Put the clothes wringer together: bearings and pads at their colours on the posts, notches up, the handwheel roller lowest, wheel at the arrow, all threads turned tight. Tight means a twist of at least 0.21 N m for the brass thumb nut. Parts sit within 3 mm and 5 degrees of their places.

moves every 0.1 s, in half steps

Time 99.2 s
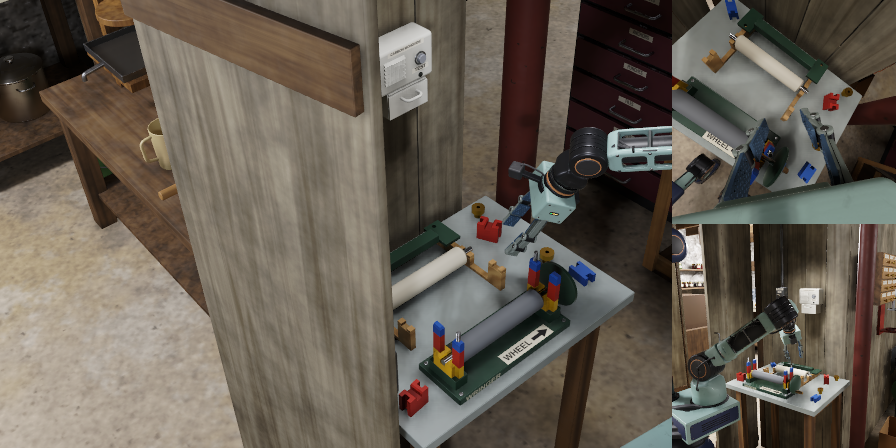C541 R570791574463589528510474596058e676715520

R509552590489522512500
R508550589490522510500
R508550592488522509500e488558542
R508550589487522511500e486564542
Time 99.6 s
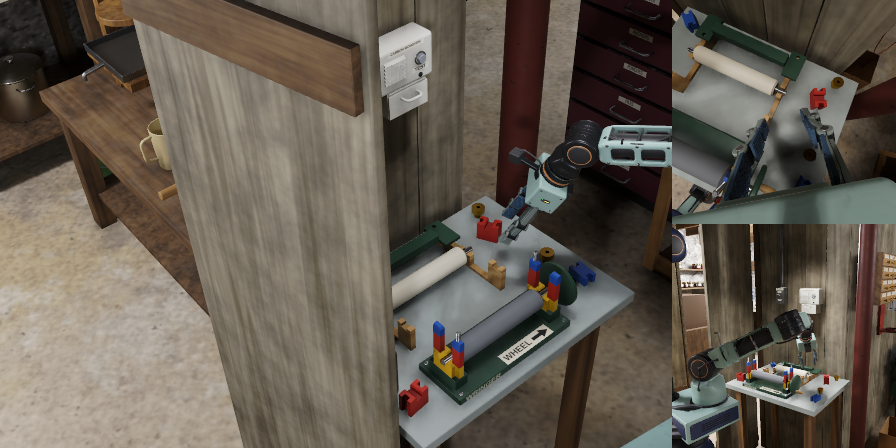C541 R572802593461589525528486595058e674726529

R510552593487522511500e483564539
R509550590488522509500e475560536
R508548585489520508503e473558533
R505540569492518507503
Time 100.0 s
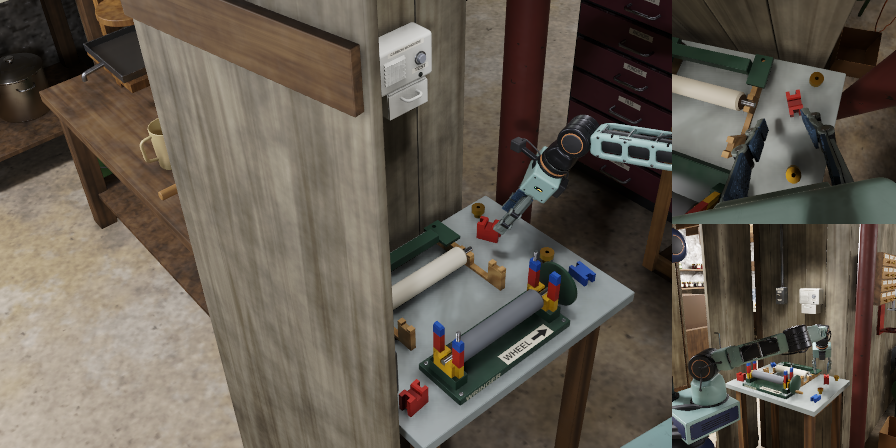C541 R574813612458588522542498591061e669740537

R504528550494514506500
R502514526
hold
hold
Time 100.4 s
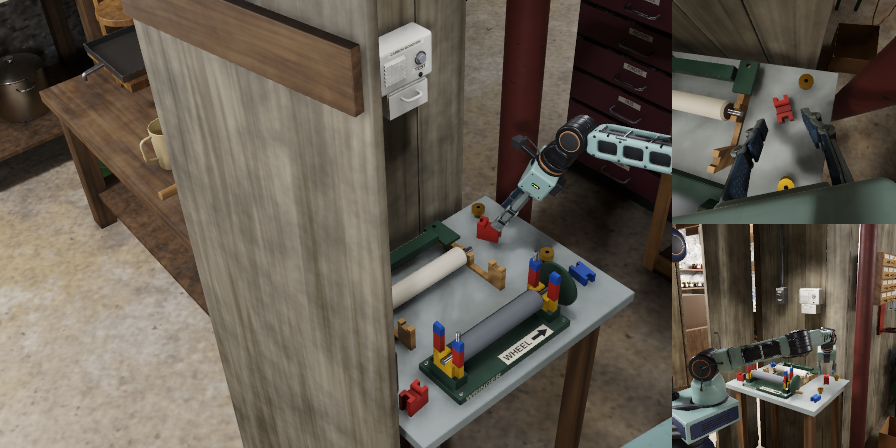C541 R574816617457588522546500589061e666745540

R502498501
hold
R497504501500500500493
R489514503
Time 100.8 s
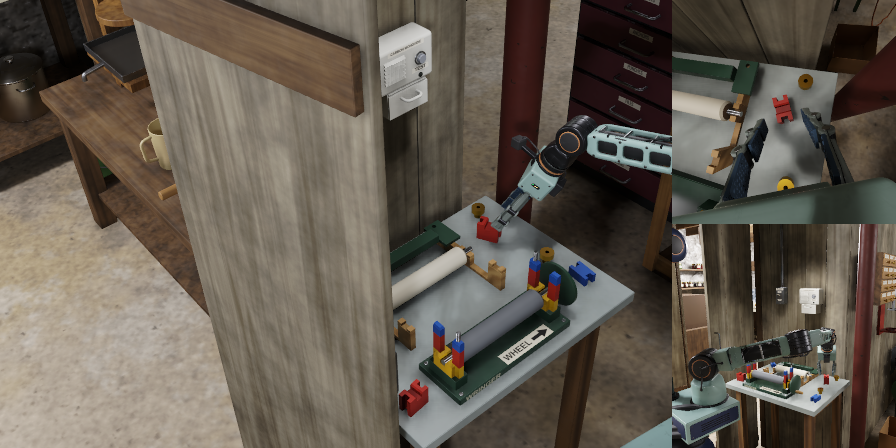C541 R574817617457588522546500589058e666745540

R482528508500500500486
R475538511
R475542511500500500496
R480536507
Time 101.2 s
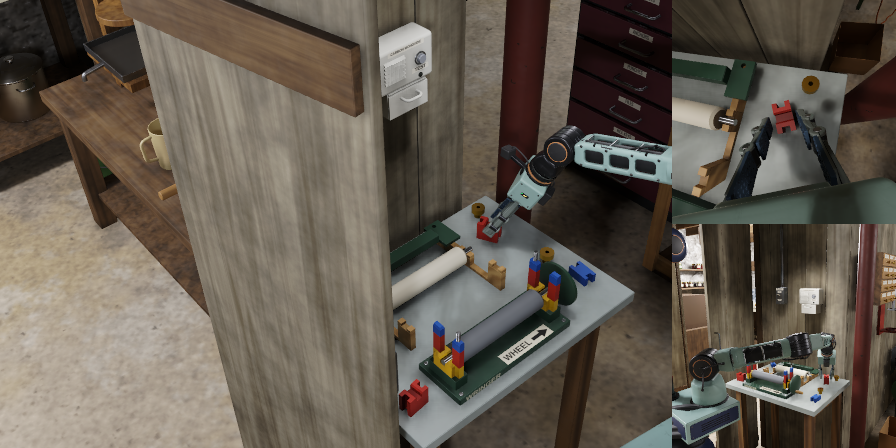C541 R569825619457588522546500589044e661749542

R488524505
hold
R499502502
hold
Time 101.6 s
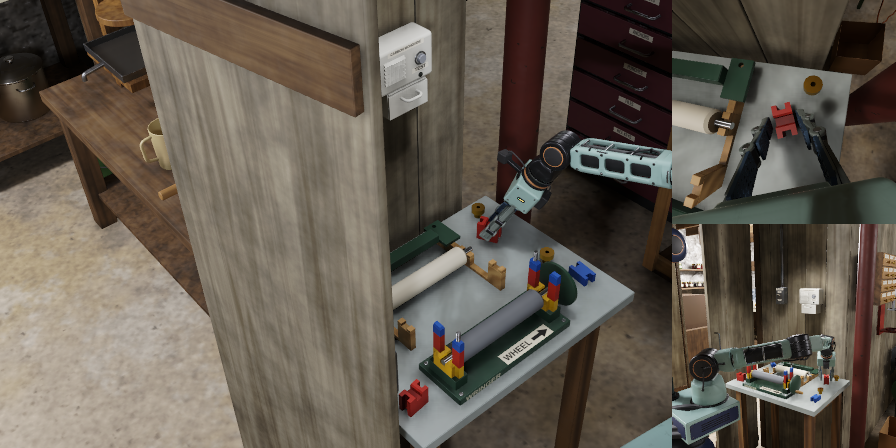C541 R568827620457588522546500589044e659751543

R500500500500500500460
R500498500500500500460
R500498500500500500460
R500500500500500500467
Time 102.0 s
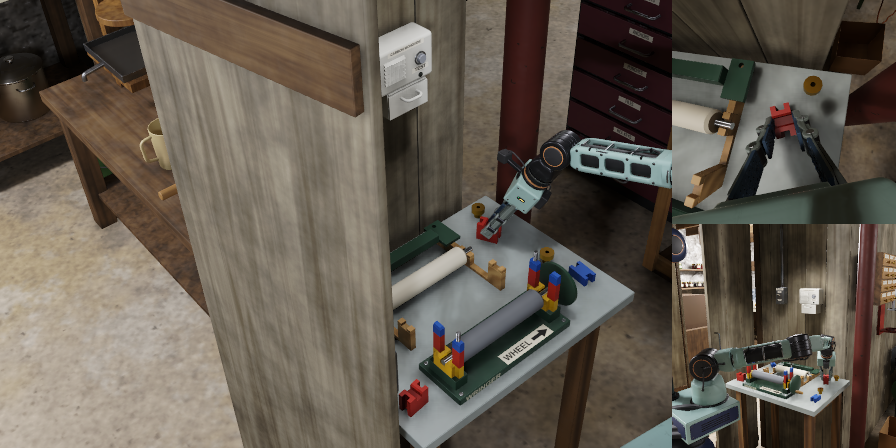C541 R568827620457588522546500589030e659751543

hold
hold
R502492501
R502476501e504494497
R501454494500504500500e508480493
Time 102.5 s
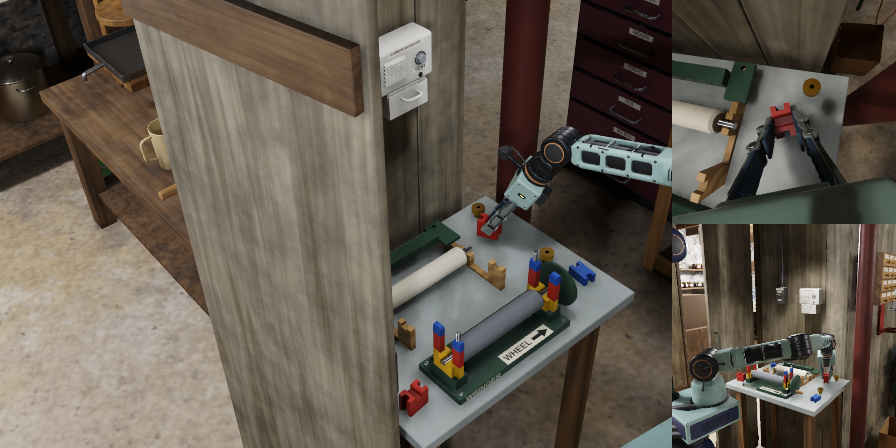C541 R568823620457588522547500588029e659750543

R505434480500508500500
R510424462498510499500
R517432441498512499500
R520442424498512499500e544428458
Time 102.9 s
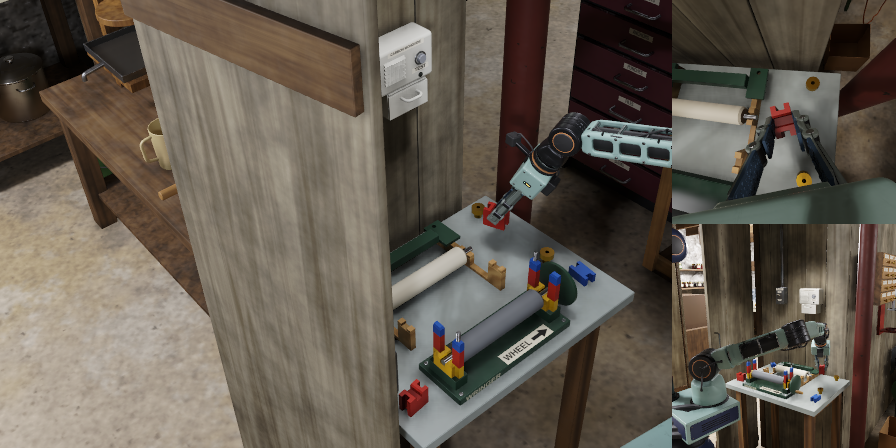C541 R571808610460588526554500584029e665737537

R521446418498512499500e541430454
R522444420497512501500e537430450
R521444420498512499500e530432446
R520444419498512499500e528434442
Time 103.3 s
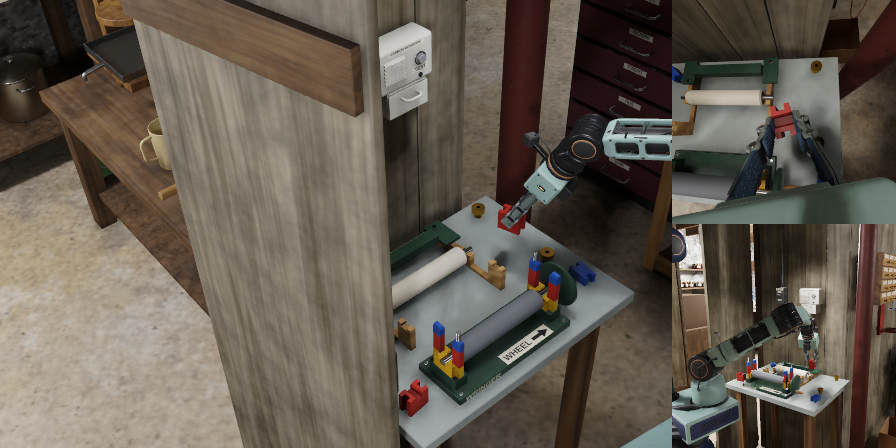C541 R576796592463588530562499578029e673721526

R520444419497512501500e523436437
R521444420497512501500e521440434
R522446420498512499500e520444431
R520444419498512499500e519448428
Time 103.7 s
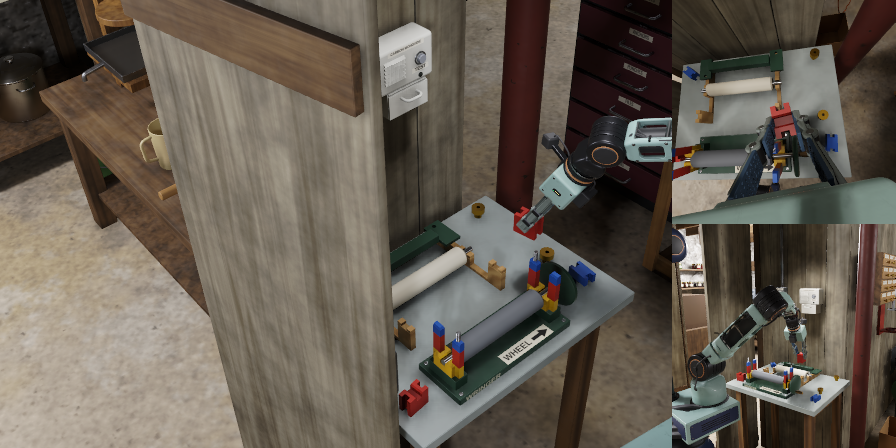C541 R580785576466588533569499572029e678706510

R521444422497512501500e519454426
R521456422499514502500e519460426
R519486426500516500500e510466432
R514514442500516500500
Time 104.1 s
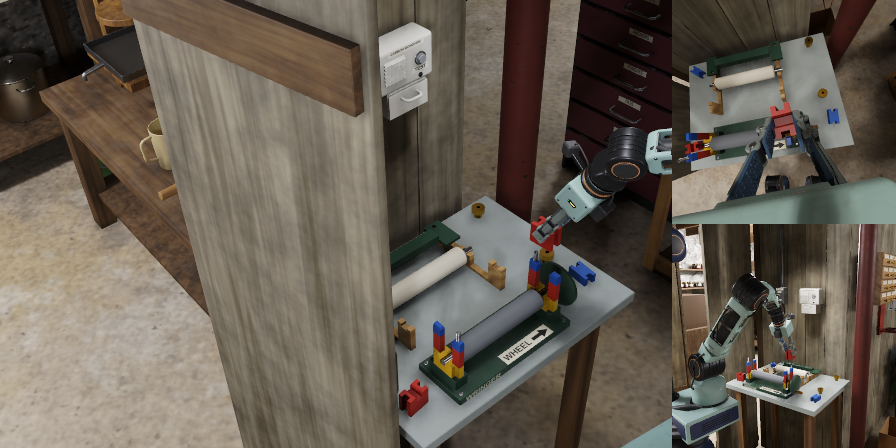C541 R585778558470588538578499563029e681697494

R508530470499512502500
R502532492499506502500
R500518500
hold
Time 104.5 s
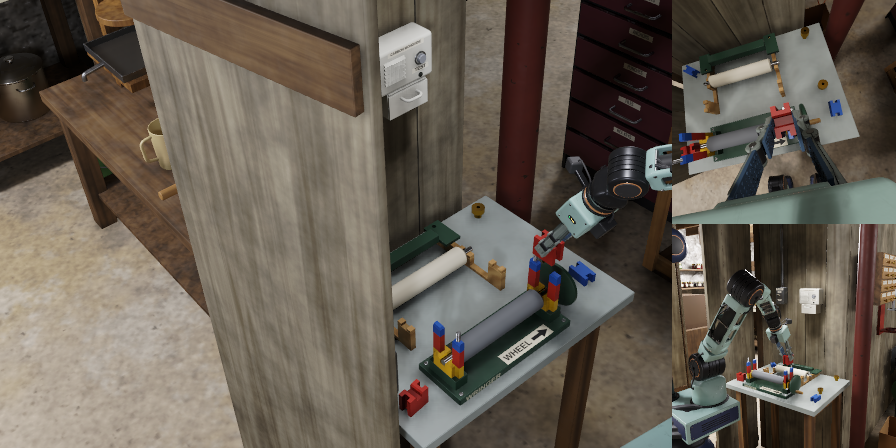C541 R585783555471588539580500559029e679694490

hold
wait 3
R499500502
hold
hold
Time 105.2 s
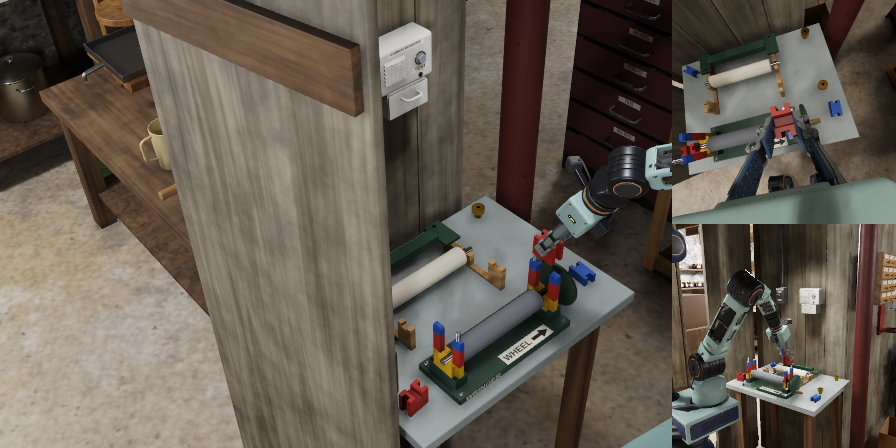C541 R585783556471588539580500560029e679694490

hold
R499514502
R499532502
R499538502
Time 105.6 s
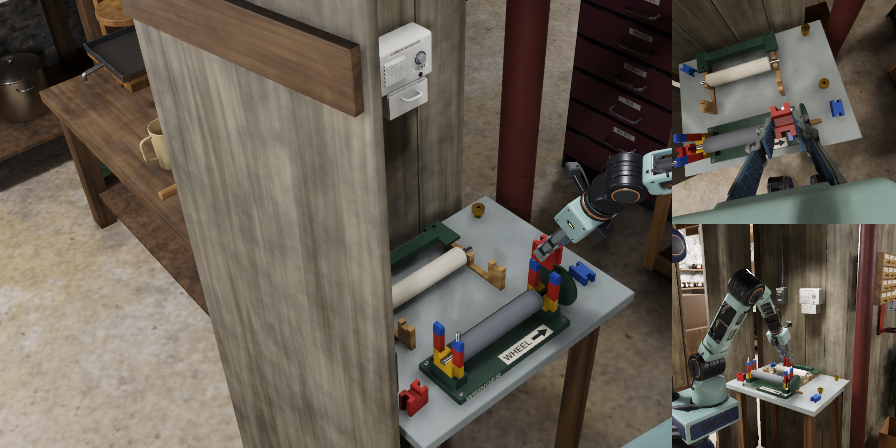C541 R585786556471588539580500560029e678693491

R500534500500502500500
R501536498
R501542498e484498516
R500558500e476500523
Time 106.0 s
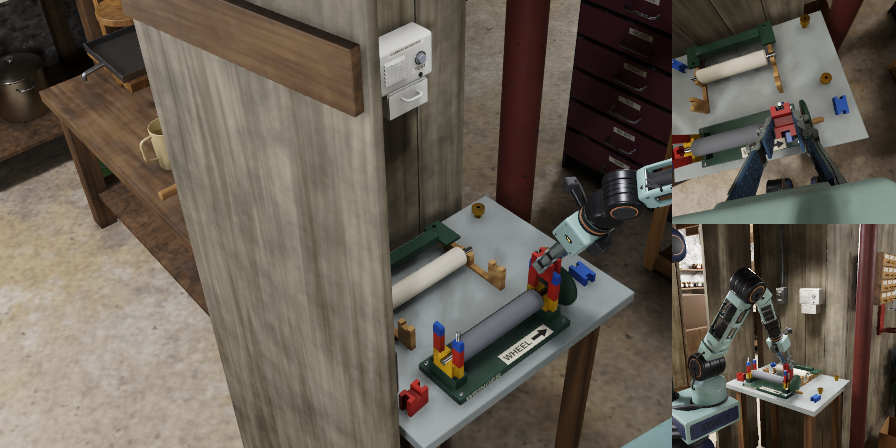C541 R585797556472588539581500559029e674692493

R500570500e461496524
R499556497e466496520
R499538497498500499500e477498517
R499518497e488500509
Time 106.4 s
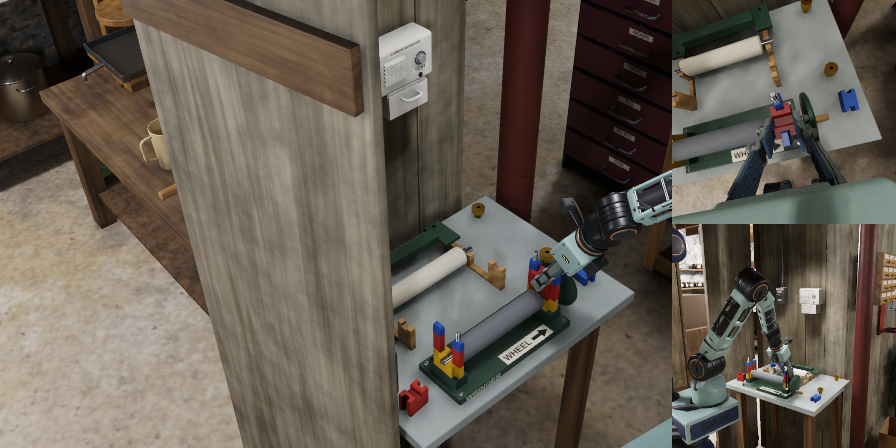C541 R585808556472588539581500559029e667691498

Re499500502
R501500498499500502500
hold
hold
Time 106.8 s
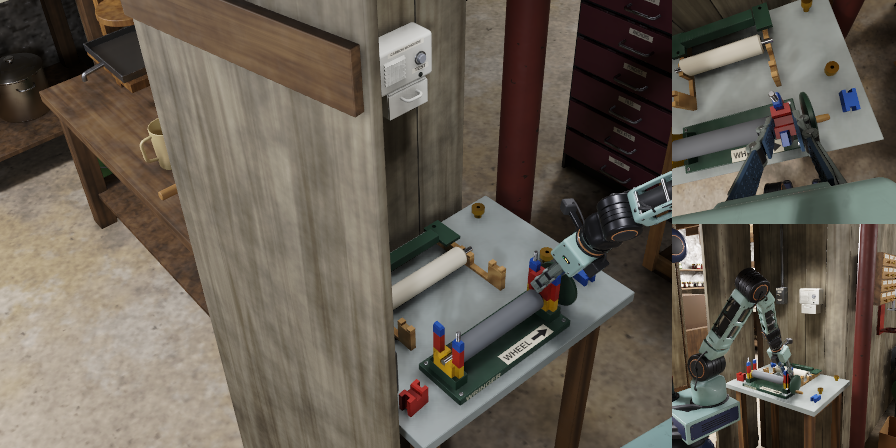C541 R585808556471588539581501559029e667692498

R499500497500500500514
hold
hold
R501498503
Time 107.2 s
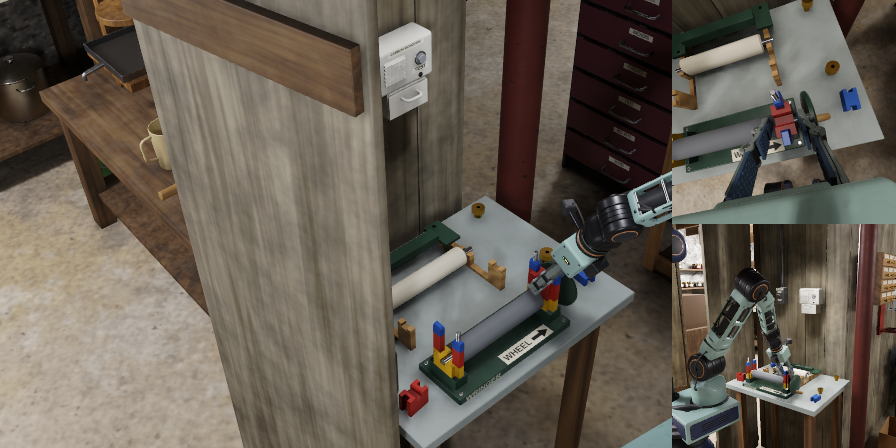C541 R585808556471588539581501559043e666691498

hold
hold
R500496500
R500476500499498497500
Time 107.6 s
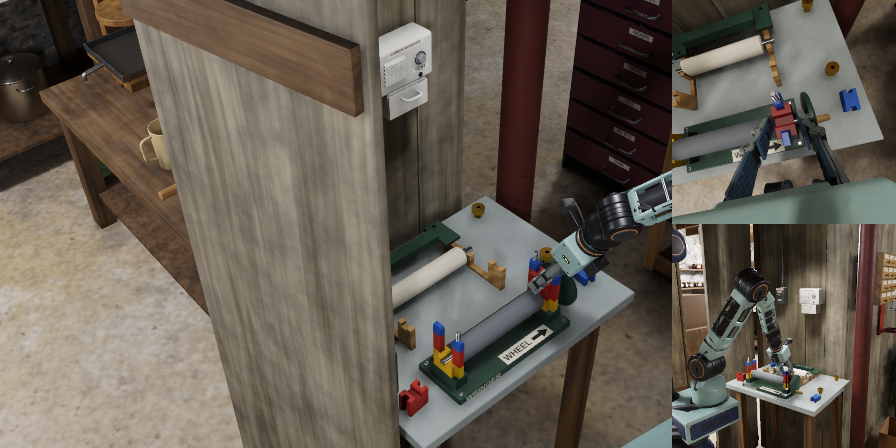C541 R585807556471588538581500559044e667691498

R501452503500496496503
R501424503500484491500e549514486
R497406498499472486504e559528501
R478404486499462481500e534528517
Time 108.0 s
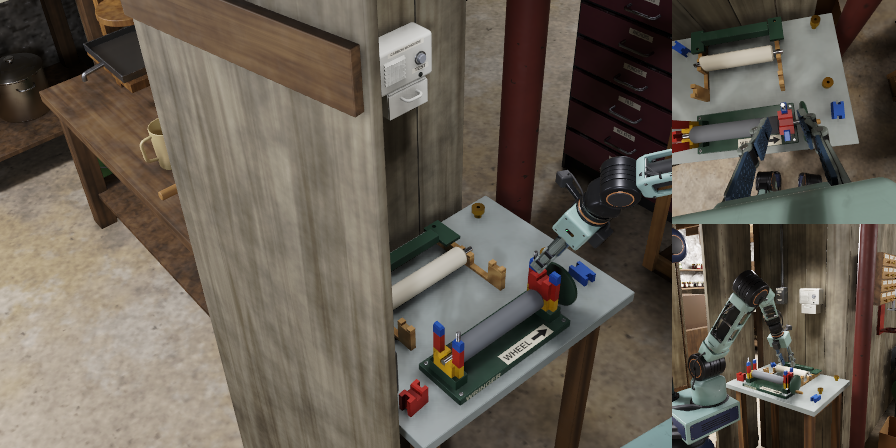C541 R585789555473590534570494571048e676694495

R454420467498454478500
R431454452500456479500
R415484443498460483503
R407498437497462485500e424496547
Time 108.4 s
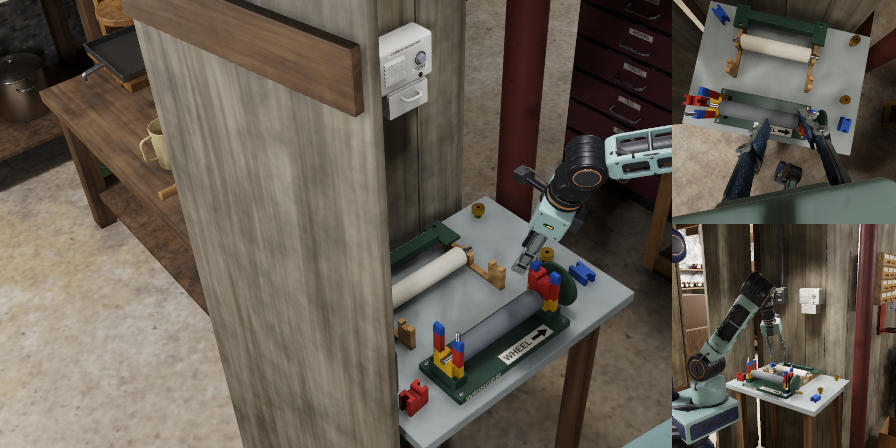C541 R568780544477594524542487590051e669695503

R407502437499462486500e419500546
R411502439498462487500
R412502437497462489504
R410502436496462491500
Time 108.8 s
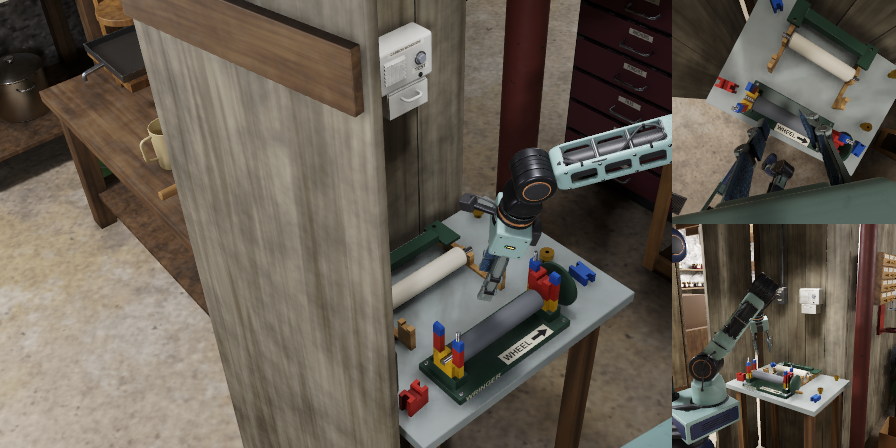C541 R549781530481597516513486598055e650695512

R409502438496462491500e409522536
R409502438496462491500e404528536
R409504438495460493503e404532529
R412516437495458493500e403540526
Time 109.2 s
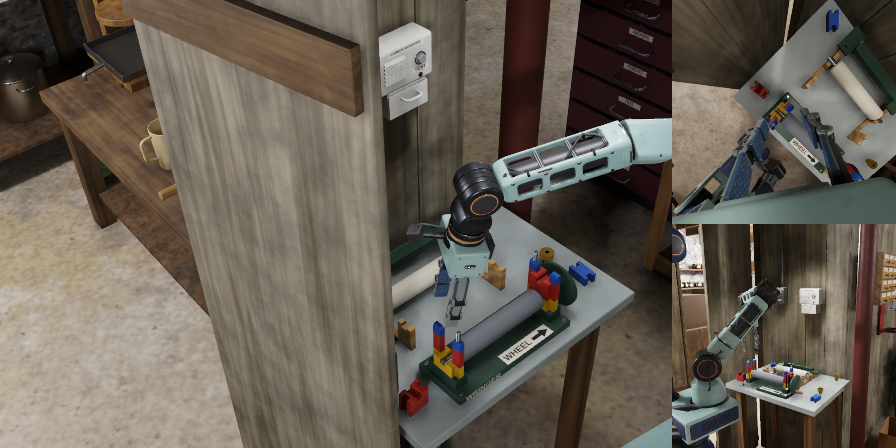C541 R529782517485599507483490598058e629701519

R422536443495456493500e407548526
R438564454494454494500e422558532
R458588468493454496500e441566536
R476602482492456498500e459570537
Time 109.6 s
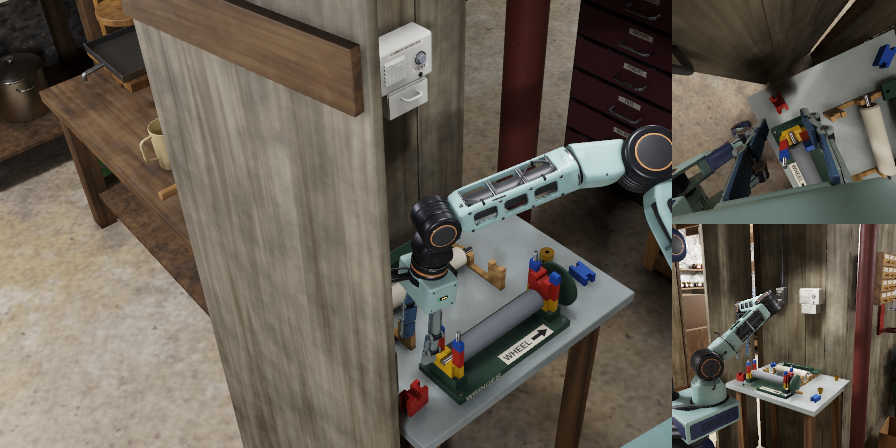C541 R517797508489599498450497587058e610714525

R486602488494460499503e472568535
R493580492496470500503
R496554495496482500500
R498528499497490501500
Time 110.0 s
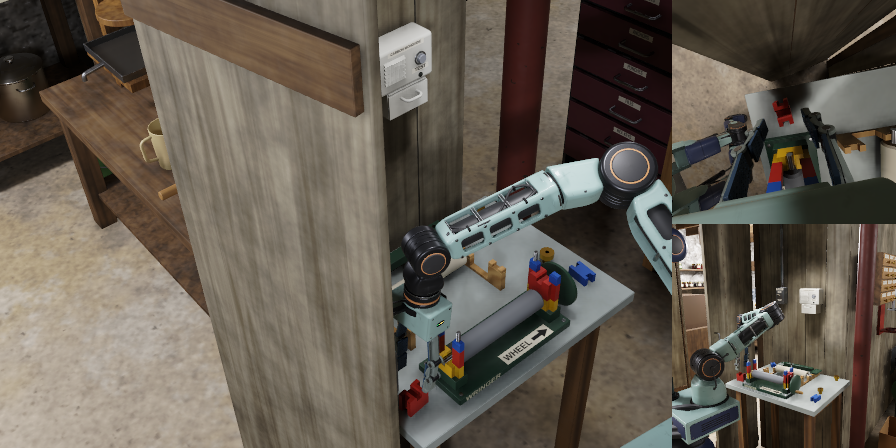C541 R515813507492599492434501575061e605726531

R500508500
hold
hold
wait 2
R499512497500500500493
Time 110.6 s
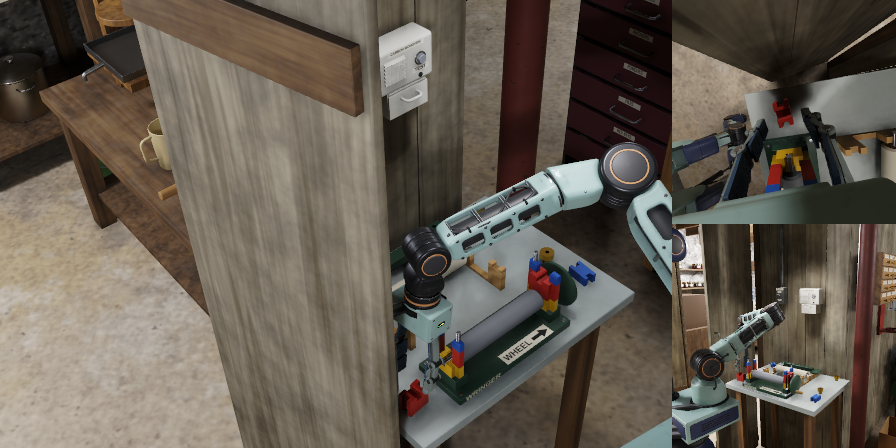C541 R515814507491599492433500574061e605726531

R497528496500500500485
R497542496
R498546495500498500494
R496540495e490524506
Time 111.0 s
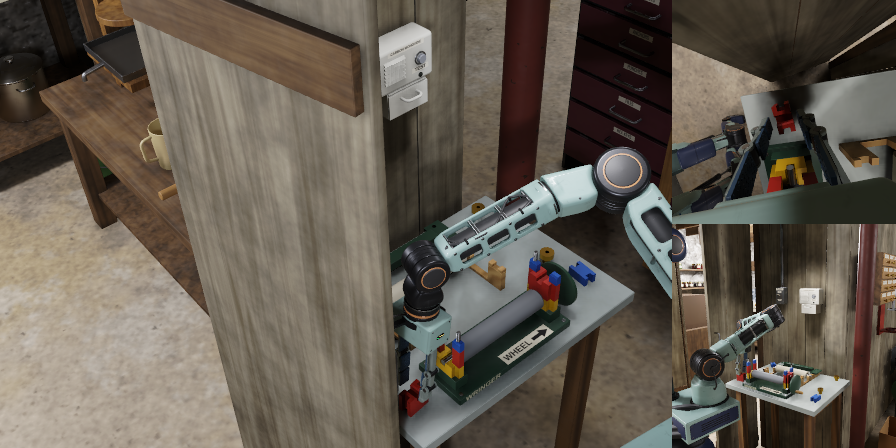C541 R515820506491599492433500574045e603729532

R497530498500500500460e493520505
R498516499500500500460
R500504500500500500462
hold
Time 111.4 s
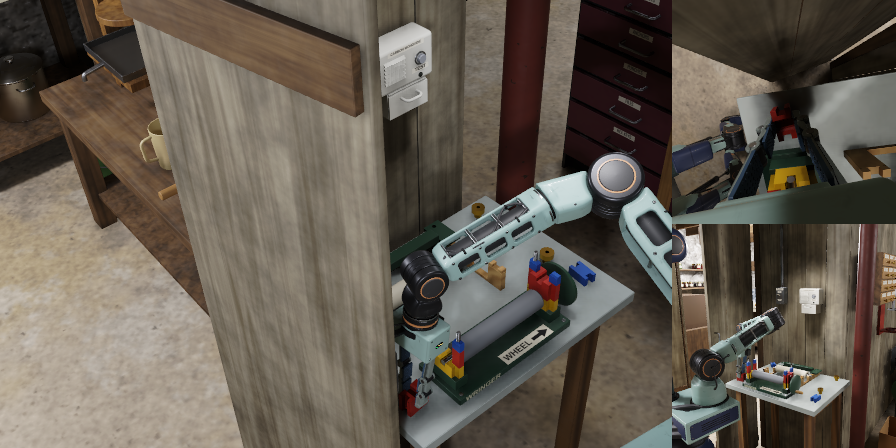C541 R514826505491599492432500574030e602732532

R500498500
R500482500500504500500
R500458500500512500500
R500434500501532498500
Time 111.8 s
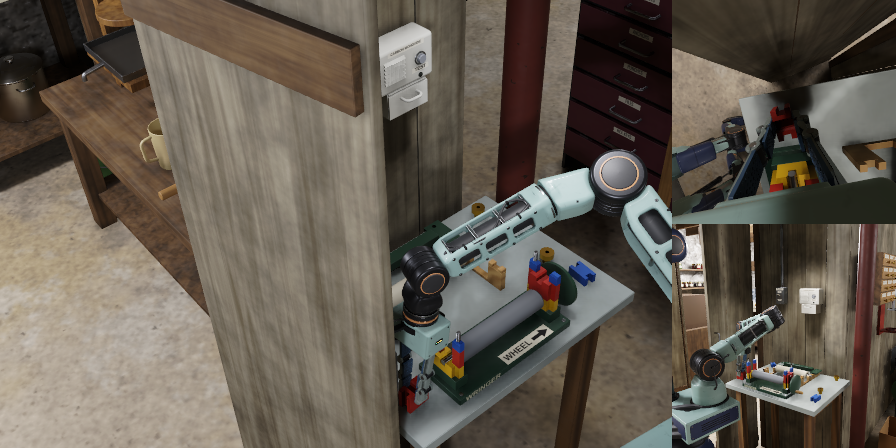C541 R514821505491599492436500577029e603729532

R500416500500554496500e508444473
R502408501501564494500e507440467
R501406503500568496500e508436461
R500408500502566497500e508438456
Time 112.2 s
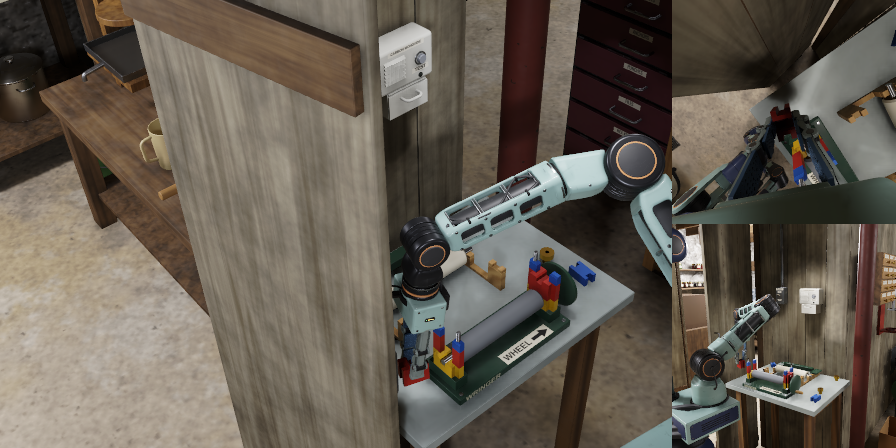C541 R514802505491600497476501597029e605716524

R503410502501568498500e511442456
R512418511501568498500e521444459
R526430524500568500500e530446462
R542448535502568501500e545450468
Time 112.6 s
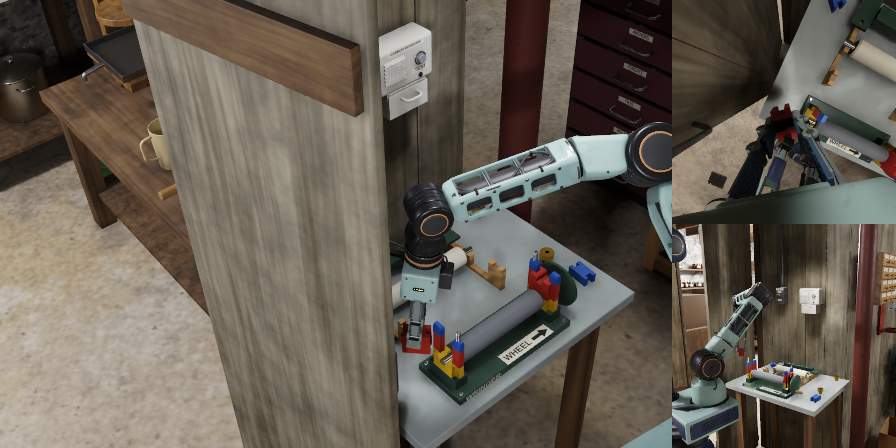C541 R517784508492600502528500596029e609703515

R555464545502566501500e555454471
R561480547502566501500e556458469
R555494545501562503500e546466471
R535510528501548503500e526480478
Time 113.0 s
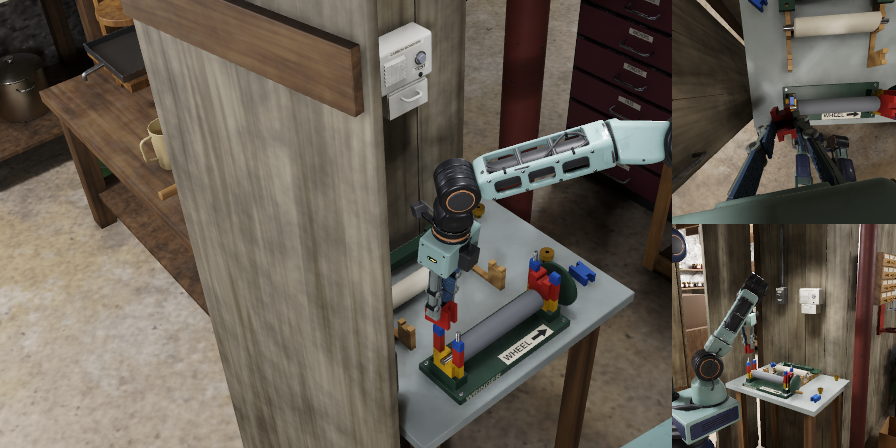C541 R529779517492599507570500571029e621694509

R516522513502534501500e507490488
R504518505503516499500
R500506500
R500500500500500500500
